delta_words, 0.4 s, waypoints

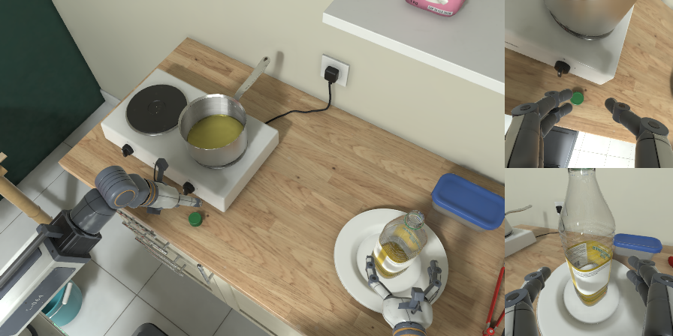R 253 924 289, 14 33 93, 99 1 -15, 112, tips 0 -65 146, 12 64 147, -12 64 147. L -231 944 470, 36 89 29, 91 -27 -32, 46, tips 0 32 145, 12 -31 146, -12 -32 147. Camera 1067, -6 86 51, 100 7 0

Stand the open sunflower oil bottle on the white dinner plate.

R left 8 up 44 near 51 tipnear 9 ccw 5 tipleft 1 open 1i500500500m500500500 L right 0 open 1t500500500i500500500m500500500
